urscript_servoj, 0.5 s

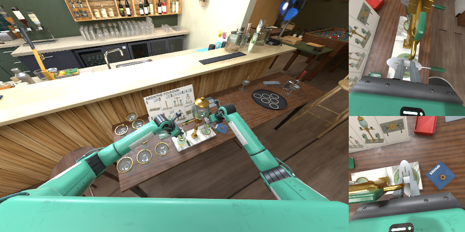R joints 29 28 -27 88 -142 78 -2, 681 -255 156, 37 19 -91, 44 -90 0, 16. L joints 36 20 -57 95 -133 62 -10, 582 -41 159, 26 -55 -79, -90 -44 1, 16. Torso joints 808. Base. Camera 135 0 817, 67 1 -74, 1 -100 0
servoj([0.5071, 0.4816, -0.4761, 1.5318, -2.4820, 1.3542, -0.0421]) # right
rq_move(219) # right
servoj([0.6279, 0.3450, -0.9922, 1.6505, -2.3262, 1.0745, -0.1666]) # left
rq_move(219) # left
set_torso([0.808])
set_base([0.000, 0.000, 0.0000])

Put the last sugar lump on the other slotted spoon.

servoj([0.5081, 0.4798, -0.4784, 1.5278, -2.4829, 1.3520, -0.0420]) # right
rq_move(223) # right
servoj([0.6255, 0.3463, -0.9929, 1.6488, -2.3265, 1.0707, -0.1689]) # left
rq_move(222) # left
set_base([0.000, 0.000, -0.0001])
